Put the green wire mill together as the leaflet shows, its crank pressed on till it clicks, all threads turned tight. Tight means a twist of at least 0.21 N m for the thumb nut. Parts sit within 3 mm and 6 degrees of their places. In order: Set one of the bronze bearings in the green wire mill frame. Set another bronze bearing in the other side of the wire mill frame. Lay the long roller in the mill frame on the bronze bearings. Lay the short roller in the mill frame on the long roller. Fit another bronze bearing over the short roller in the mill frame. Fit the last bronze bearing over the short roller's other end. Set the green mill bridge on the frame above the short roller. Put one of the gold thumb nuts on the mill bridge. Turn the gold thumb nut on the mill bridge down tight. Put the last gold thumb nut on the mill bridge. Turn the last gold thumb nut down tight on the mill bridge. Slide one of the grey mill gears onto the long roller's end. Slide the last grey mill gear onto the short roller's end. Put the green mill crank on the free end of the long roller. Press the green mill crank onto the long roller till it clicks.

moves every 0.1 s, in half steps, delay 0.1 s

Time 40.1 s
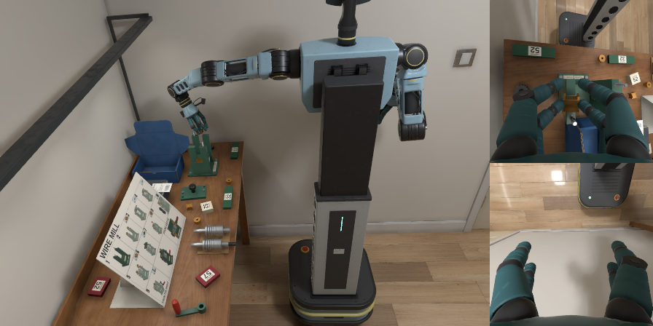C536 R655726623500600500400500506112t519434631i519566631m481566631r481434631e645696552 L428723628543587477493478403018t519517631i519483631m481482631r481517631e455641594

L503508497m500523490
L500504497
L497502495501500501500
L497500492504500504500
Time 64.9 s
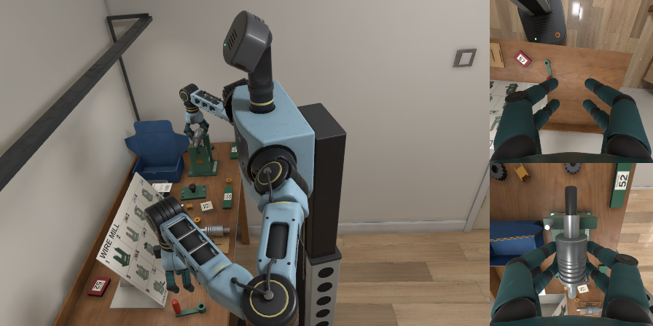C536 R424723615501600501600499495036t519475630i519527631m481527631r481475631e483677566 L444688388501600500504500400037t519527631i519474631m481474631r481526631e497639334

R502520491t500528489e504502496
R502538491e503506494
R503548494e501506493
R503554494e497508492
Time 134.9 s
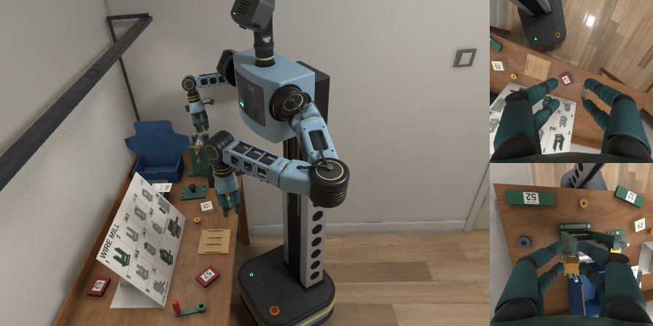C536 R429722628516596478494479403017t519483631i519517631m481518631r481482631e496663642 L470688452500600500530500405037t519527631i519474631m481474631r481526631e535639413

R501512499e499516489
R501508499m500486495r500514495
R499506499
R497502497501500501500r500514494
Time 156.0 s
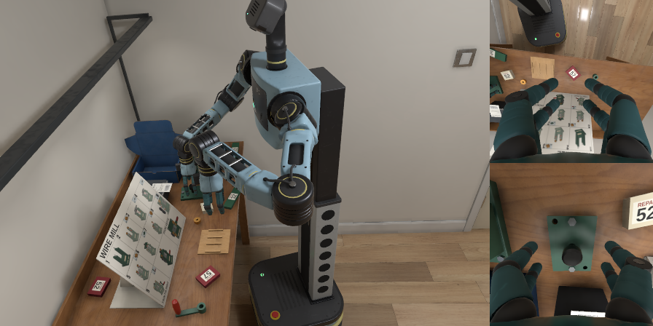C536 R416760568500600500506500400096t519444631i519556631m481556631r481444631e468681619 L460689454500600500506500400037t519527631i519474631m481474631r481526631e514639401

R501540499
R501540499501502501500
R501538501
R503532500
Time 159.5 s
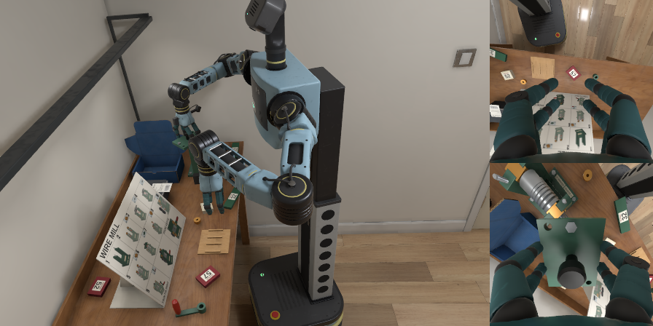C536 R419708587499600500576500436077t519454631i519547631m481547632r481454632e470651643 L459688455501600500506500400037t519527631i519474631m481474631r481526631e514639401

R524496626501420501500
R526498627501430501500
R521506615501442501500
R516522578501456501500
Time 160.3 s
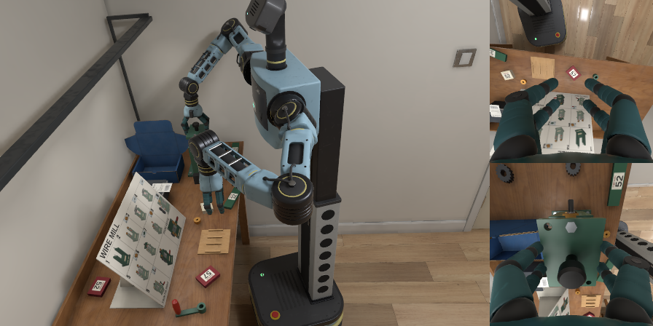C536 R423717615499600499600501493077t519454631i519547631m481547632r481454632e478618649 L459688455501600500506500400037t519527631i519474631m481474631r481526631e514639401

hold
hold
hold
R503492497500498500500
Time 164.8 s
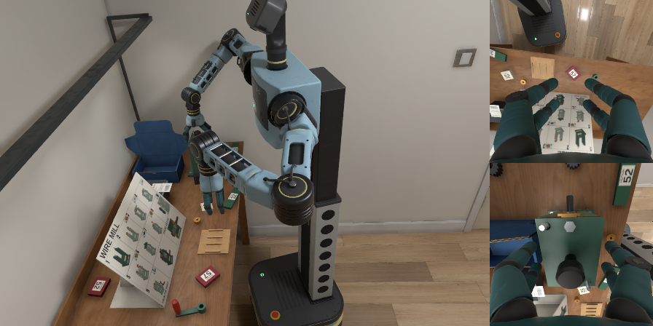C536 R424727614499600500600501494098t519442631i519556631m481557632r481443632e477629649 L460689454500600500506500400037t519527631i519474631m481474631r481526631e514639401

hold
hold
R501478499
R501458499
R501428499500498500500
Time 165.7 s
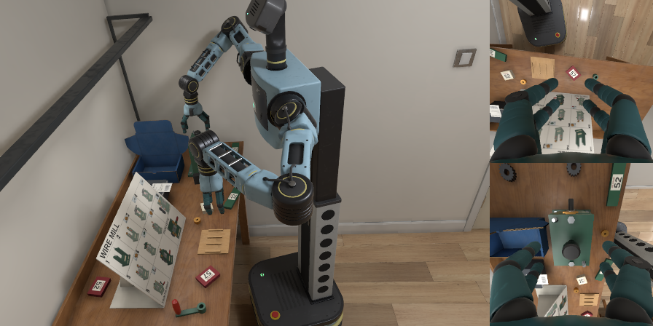C536 R424711614499600500600501495083t519451631i519550632m481551632r481448632e479616648 L459689455501600500506500400037t519527631i519474631m481474631r481526631e514639401

R525374487t500511500i500490500m500490500r500510500
R540398479t500512500i500489500m500490500r500510500
R554428473t500512500i500489500m500490500r500510500
R558462471500500497500t500505499i500489499m500489499r500510499
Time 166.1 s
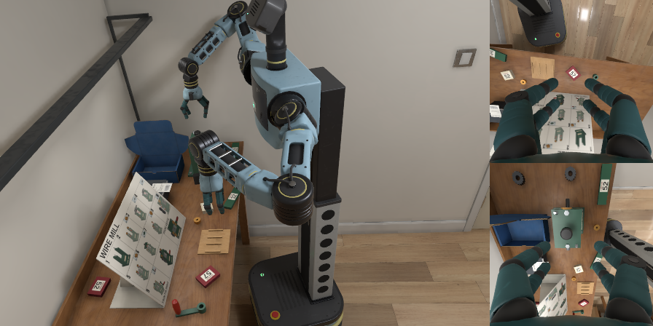C536 R428691612499600500600501495058t519464631i519539632m481540632r481460632e486601645 L460689454501600500506500400037t519527631i519474631m481474631r481526631e514639401

R550482475t500505499i500495499m500489499r500511499
R533494484t500503500i500495500m500495500r500505500
Ri500496500m500495500r500505500
Rt500504500i500493499m500494499r500506499
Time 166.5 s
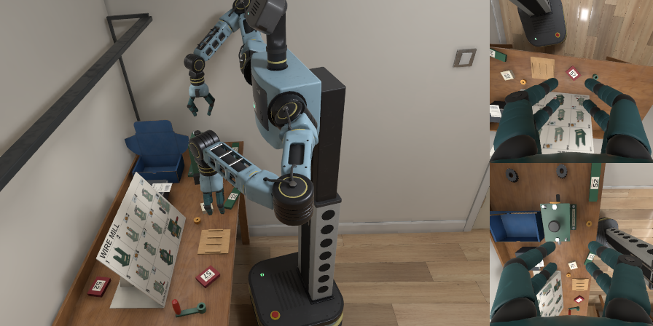C536 R436688608500600500600500495044t519471631i519531631m481531631r481469631e492595643 L460689454500600500506500400037t519527631i519474631m481474631r481526631e514639401

R503500500t500512497i500480495m500480495r500520495
Rt500501500i500499500m500499500r500501500
Rt500497501
Rm500509502
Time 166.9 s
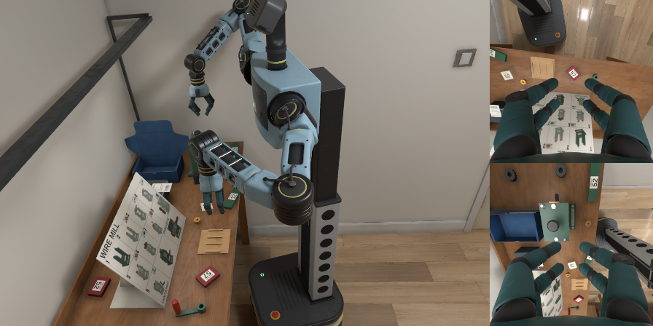C536 R436688608500600500600500495028t519477630i519521629m481521630r481479630e492595643 L460688454500600500506500400037t519527631i519474631m481474631r481526631e514639401

hold
R501500501t500499500
hold
hold
B500502495
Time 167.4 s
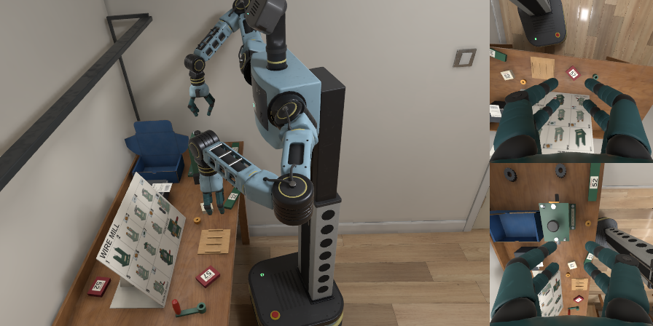C536 R436688608500600500600500495039t519472631i519527631m481528631r481472631e492595643 L460689454500600500506500400037t519527631i519474631m481474631r481526631e514639401

B502509482
B504518464
B505526448
B506531440
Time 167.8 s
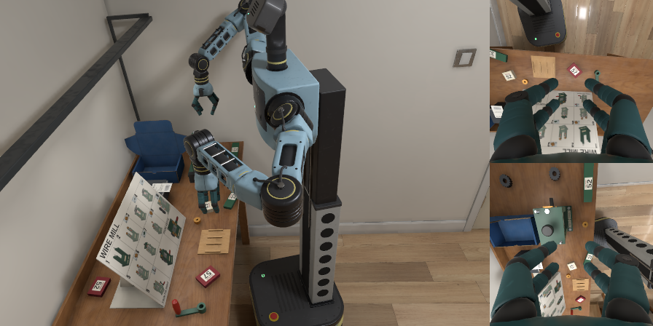C536 R441688610500600499599500488039t519472631i519528631m481528631r481472631e498595641 L455688456500600499499499400037t519527631i519474631m481474631r481526631e507639398

B506531439
B506528446
B504520460
B502510479
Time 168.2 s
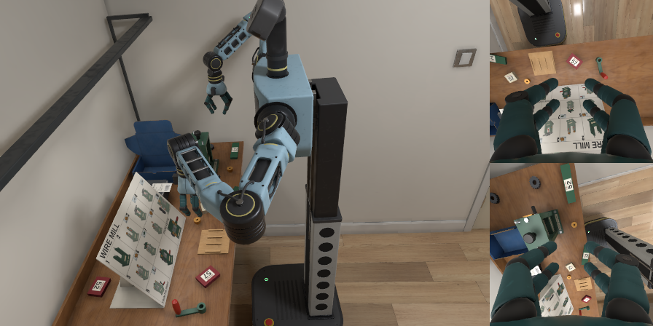C536 R456688608500600500596500472039t519472631i519528631m481528631r481472631e517595632 L443689454500600500482500402037t519527631i519474631m481474631r481526631e485640391

hold
hold
hold
hold
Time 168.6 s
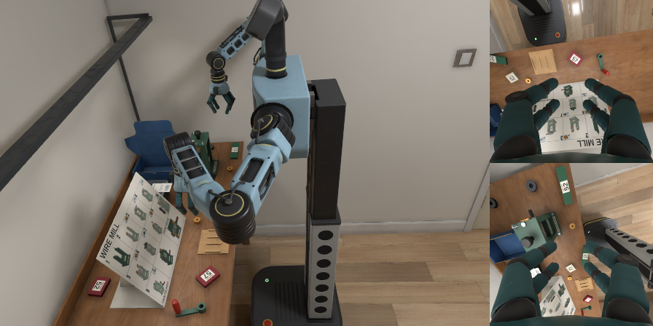C536 R457688610500600500595500470039t519472631i519528631m481528631r481472631e521595629 L441688456500600499480500402037t519527631i519474631m481474631r481526631e480640390

hold
hold
hold
hold
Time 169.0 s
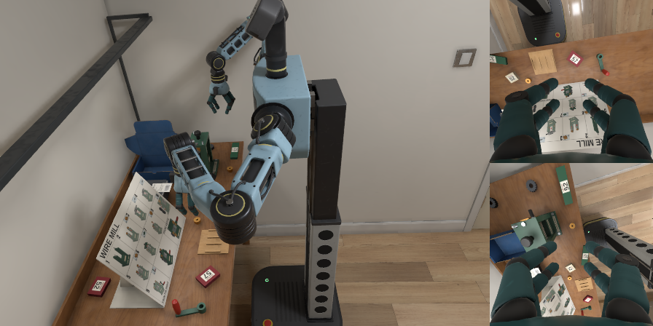C536 R457688609500600500595500470039t519472631i519528631m481528631r481472631e521595630 L441689455500600500480500402037t519527631i519474631m481474631r481526631e480639390

hold
hold
hold
hold
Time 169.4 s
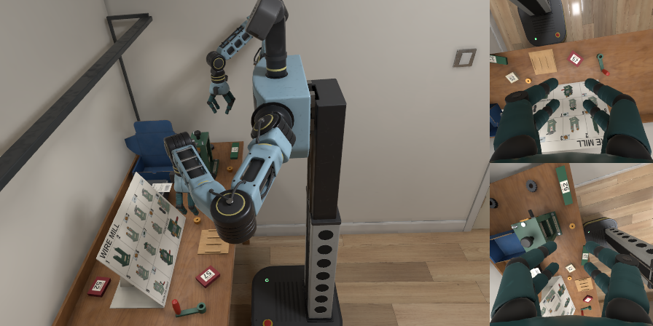C536 R458688610500600500595500470039t519472631i519528631m481528631r481472631e521595630 L442688456500600500480500402037t519527631i519474631m481474631r481526631e480639390

hold
hold
R507516501
R511540502500502500500
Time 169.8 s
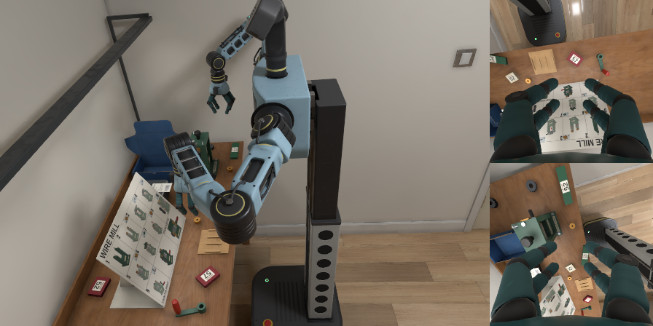C536 R457688610500600500595500470039t519472631i519528631m481528631r481472631e521595630 L441689455500600500480500402037t519527631i519474631m481474631r481526631e480639390

R510578501
R506610500
R503634500
R503646500
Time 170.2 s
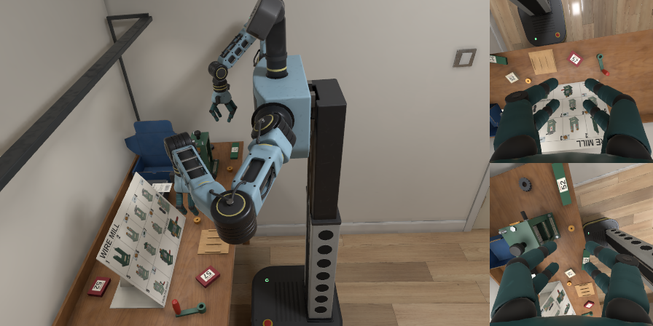C536 R458705610501600500595499469040t519472631i519528631m481528631r481472631e514603634 L442688455500600500480500402037t519527631i519474631m481474631r481526631e480639390

R503650500
R504652498
R504652498
R504652498
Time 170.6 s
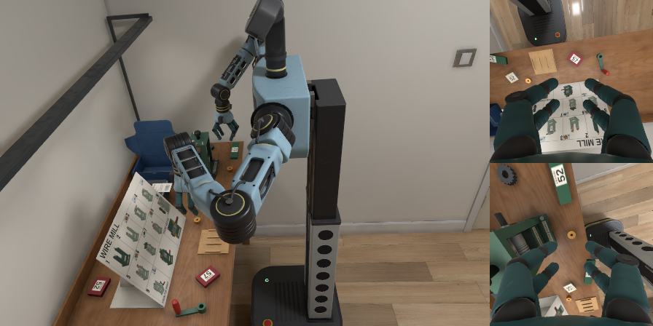C536 R458727610501600499595499469040t519472631i519528631m481528631r481472631e509619639 L441688456500600500480500402037t519527631i519474631m481474631r481526631e481639390

R504646498
R503636497
R503610497
R503580497
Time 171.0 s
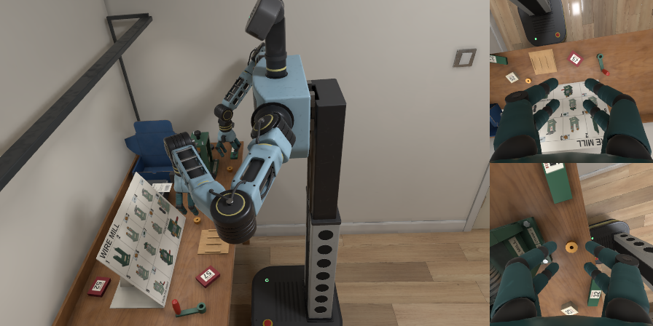C536 R459754610501600499595499469040t519472631i519528631m481528631r481472631e509647637 L441688456500600500480500402037t519527631i519474631m481474631r481526631e480639390

R501544499
hold
hold
hold
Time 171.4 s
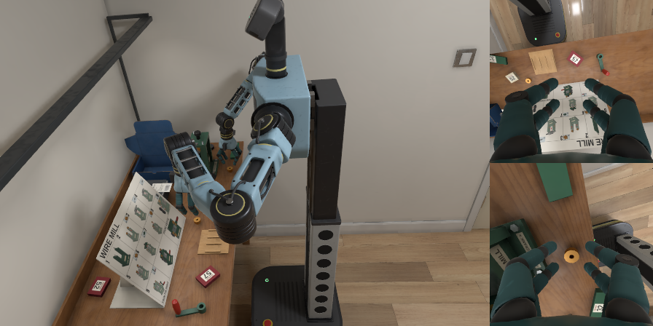C536 R459759610500600499595500469040t519472631i519528631m481528631r481472631e509652636 L442688455500600500480500402037t519527631i519474631m481474631r481526631e480639390

hold
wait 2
R503512500
R503526500
R503536500
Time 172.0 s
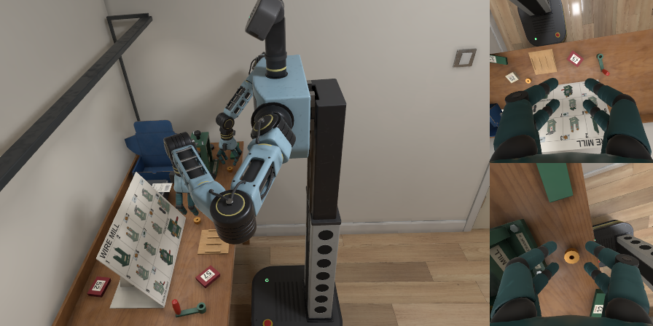C536 R459760610500600500595500469040t519472631i519528631m481528631r481472631e509653636 L442688455500600500480500402037t519527631i519474631m481474631r481526631e480639390

R503538500
R503534500501502501500
R501530499
hold
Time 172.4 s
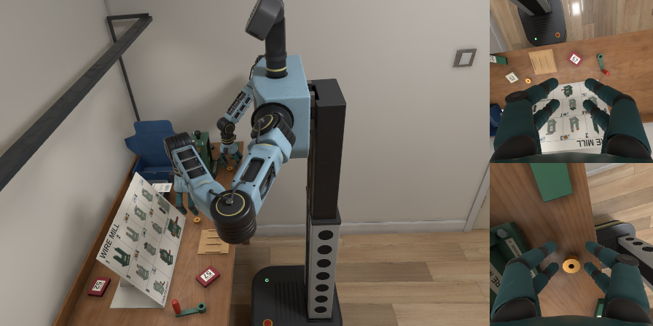C536 R459767610500600500595500469040t519472631i519528631m481528631r481472631e509658634 L441688455500600500480500402037t519527631i519474631m481474631r481526631e480639390

R501508499
hold
Rt500505500i500495500m500495500r500505500
hold
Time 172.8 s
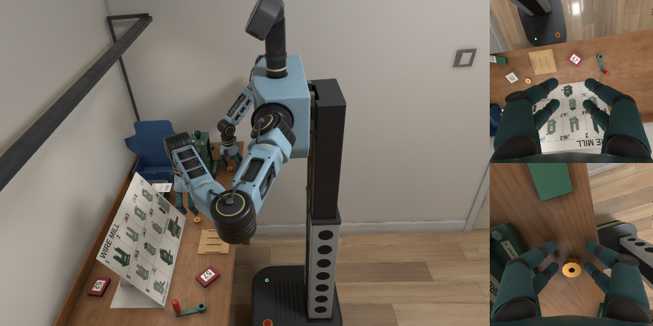C536 R459768610500600500595500468038t519473631i519527631m481527631r481473631e509660633 L442688455500600500480500402037t519527631i519474631m481474631r481526631e480639390

Rt500505500m500495500r500505500
Rt500505500i500495500m500495500r500505500
Rt500505500i500495500m500495500r500505500
Rm500495500r500505500
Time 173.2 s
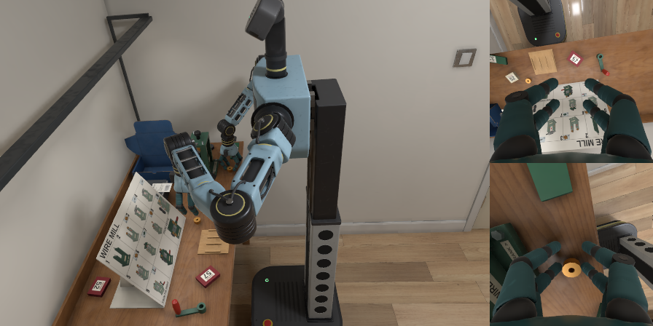C536 R459768610500600500595500468027t519478631i519522631m481522631r481478631e509660633 L442688455500600500480500402037t519527631i519474631m481474631r481526631e480639390

Rt500502499i500497499m500496499r500505499
Rt500505498i500491497m500489496r500511496
Rt500509496i500485494m500482493r500518493
Rt500510496i500485494m500481492r500519492
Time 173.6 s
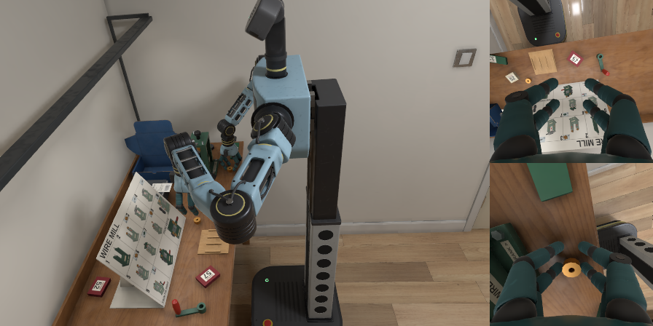C536 R459768610500600500595500468012t519485629i519513629m481520631r481480631e509660633 L441688455500600500480500402037t519527631i519474631m481474631r481526631e480639390

hold
Rt500502499i500496498m500482493r500518493
Rt500492504i500513506m500498501r500502501
Rm500497501
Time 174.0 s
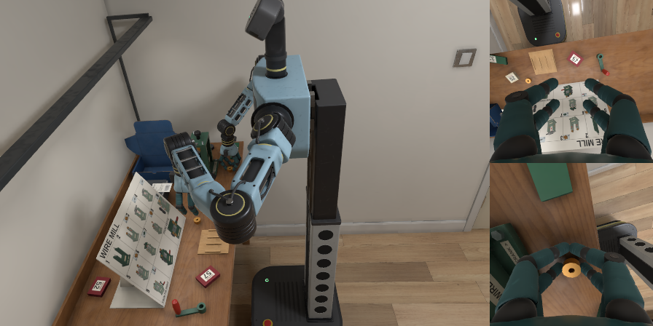C536 R459768610500600500595500468000t519490627i519505625m481520631r481480631e509660633 L441688455500600500480500402037t519527631i519474631m481474631r481526631e480639390

Rt500493503r500503500
R503488500t500497501m500495499r500505499
R501470501m500495499
R500444500m500494498r500506498
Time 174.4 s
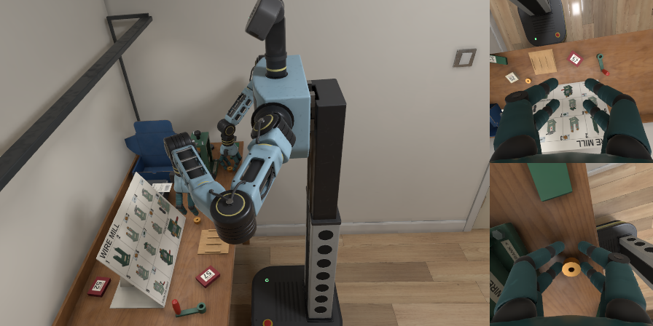C536 R459768610500600500595500468018t519483631i519517631m481521632r481479632e509659633 L442689455500600500480500402037t519527631i519474631m481474631r481526631e480639390

R500422500r500507498
R501398499m500493498
R503376500r500508498
R501360499m500492498
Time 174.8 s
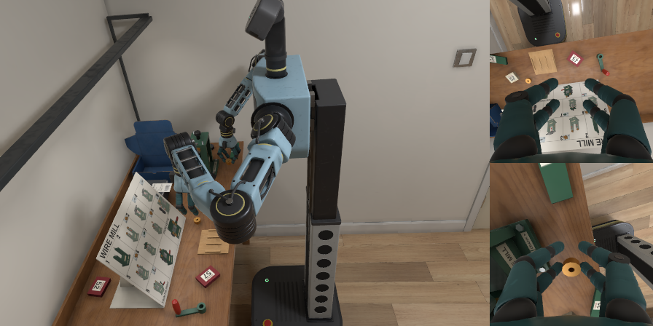C536 R459751610499600501595501468019t519482631i519518631m481521632r481479632e509645638 L442688456500600500480500402037t519527631i519474631m481474631r481526631e480639390

R501350499r500509498
R501348499499498499500m500491497
R501346499r500510497
R493358496499508499500m500490497
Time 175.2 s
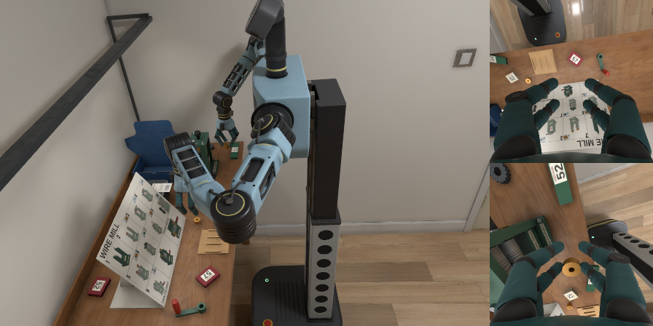C536 R458729610499600501595501469019t519482631i519518631m481521632r481479632e508627640 L441689456500600500480500402037t519527631i519474631m481474631r481526631e480639390

R471376493499524499500
R438410488499542499500m500490497r500511497
R401448481499558499500m500489496r500511496
R384480480499558499500
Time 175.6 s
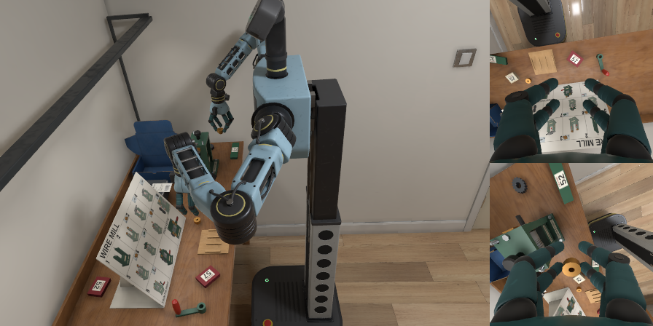C536 R452710609500600501589501455019t519482631i519518631m481521632r481480632e510611637 L442688455500600500480500402037t519527631i519474631m481474631r481526631e480639390

R387502482499548501500m500488496r500512496
R414518488499530501500
R453532490501516501500m500487496r500513496
R483540492501508501500
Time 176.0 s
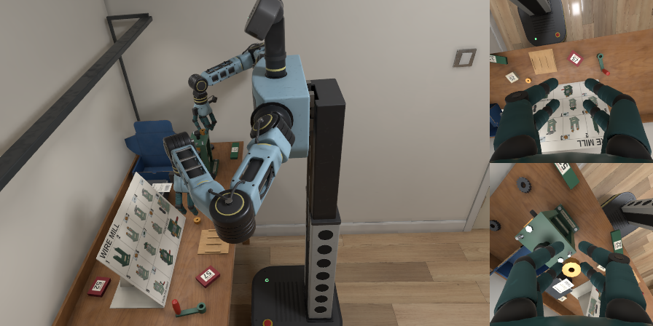C536 R435710607500600500575500434019t519482631i519518631m481520632r481480632e505641638 L441688456500600500480500402037t519527631i519474631m481474631r481526631e480639390

R497542495r500513495
R501534499m500486495r500514495
R501520499
Rm500485495r500514495
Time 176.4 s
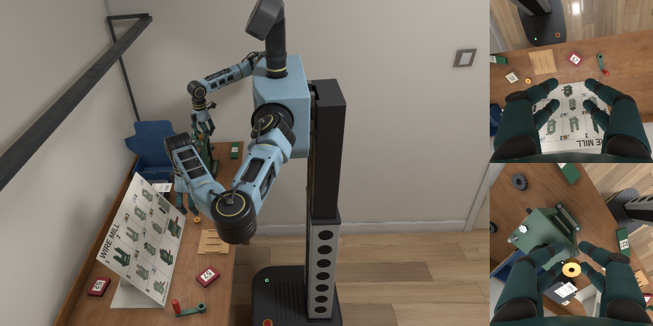C536 R434717606500600500574500432019t519482631i519518631m481520632r481480631e503650636 L442688455500600500480500402037t519527631i519474631m481474631r481526631e481639390

Rr500515495
hold
Rm500484495
Rm500484494r500516494
Rm500483494
R503500500
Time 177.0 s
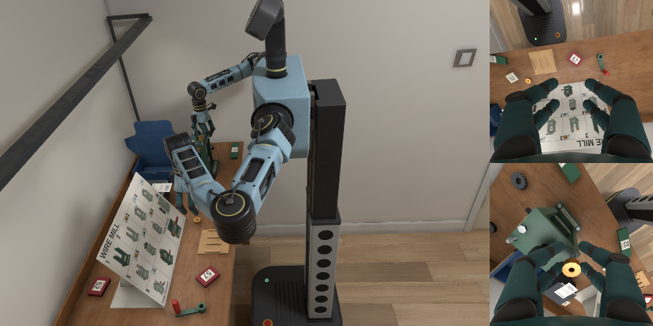C536 R433717606500600500574500432019t519482631i519518631m481520631r481480631e503650636 L442688455500600500480500402037t519527631i519474631m481474631r481526631e481639390

R503502497r500517494
R503506494m500482494
R503506494
R501506496r500518494
R501506499m500481493r500518493
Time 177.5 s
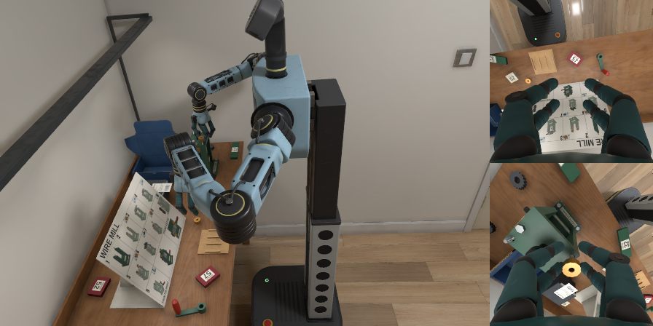C536 R433718605500600500574500432019t519482631i519518631m481520632r481480631e503651636 L441688455500600500480500402037t519527631i519474631m481474631r481526631e480639390

R500506500
R501504499r500519493
R503502497m500480492
R504500498
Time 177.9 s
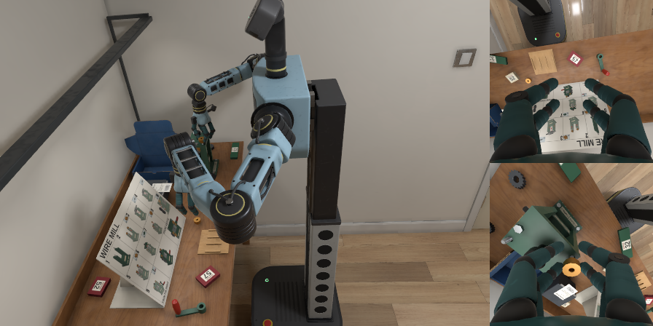C536 R433720605500600500574500432019t519482631i519518631m481520632r481480631e502652635 L442688455500600500480500402037t519527631i519474631m481474631r481526631e481639390

R504500498r500520493
R504500501m500479492
R501502501r500520492
Rr500521492
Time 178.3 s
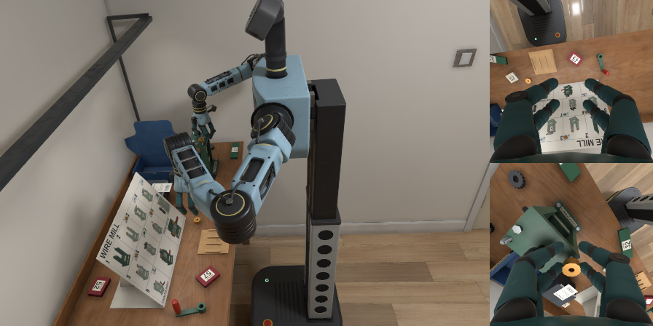C536 R433720605500600500574500432019t519482631i519518631m481520631r481480632e503652635 L441688456500600500480500402037t519527631i519474631m481474631r481526631e480639390

R499502499m500478492
R501502499
R503506500r500522492
R503506500m500477491r500522491
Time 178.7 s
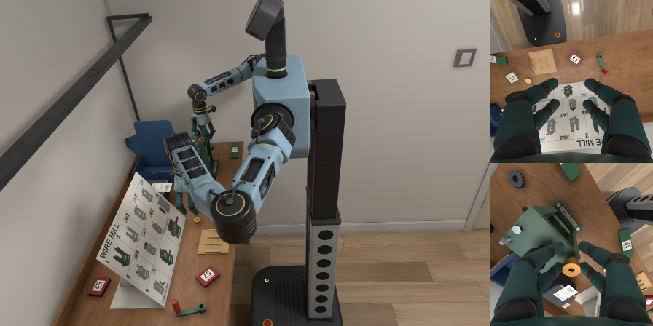C536 R433721605500600500574500432019t519482631i519518631m481520632r481480632e503652635 L442688455500600500480500402037t519527631i519474631m481474631r481526631e480639390

R501506499
R501504499
Rm500477490r500523491
R501504499m500476490
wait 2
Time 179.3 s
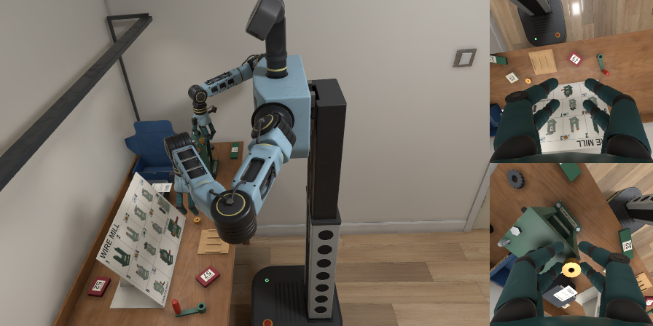C536 R433721605499600500574501432019t519482631i519518631m481520631r481480631e503653635 L442688455500600500480500402037t519527631i519474631m481474631r481526631e480639390

R505504494499542499500m500476490r500524490
R509504490499586499500
R511504485499620499500m500475489
R509502481500630500500
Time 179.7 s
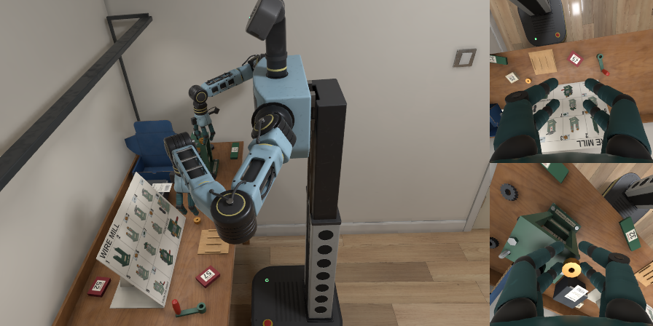C536 R434721604500600500553500415019t519482631i519518631m481520631r481480631e503653635 L442688455500600500480500402037t519527631i519474631m481474631r481526631e480639390

R505504480501632499500r500525490
R500504482500634497500m500474489
R496504480499634499500
R493504483500634500500r500525489
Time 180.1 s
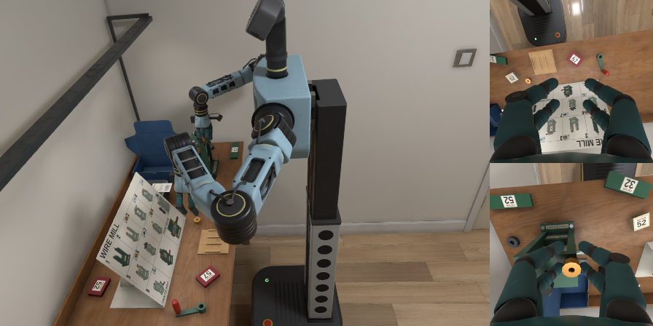C536 R435721600500600500470500405019t519482631i519518631m481520631r481480631e503658633 L442689455500600500480500402037t519527631i519474631m481474631r481526631e480639390

R489504485500634500500m500474488r500526489
R487504488500634500500m500473488
R484504491499634499500
R483504495499634499500
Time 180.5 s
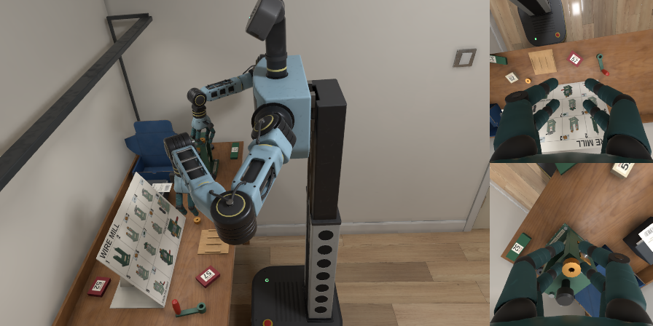C536 R433721598500600500417500444019t519482631i519518631m481520631r481480631e503663630 L442689455500600500480500402037t519527631i519474631m481474631r481526631e480639390

R482504500500634500500r500527488
R480504504500634500500m500472488
R482504508500634500500m500472487
R484504512500634500500
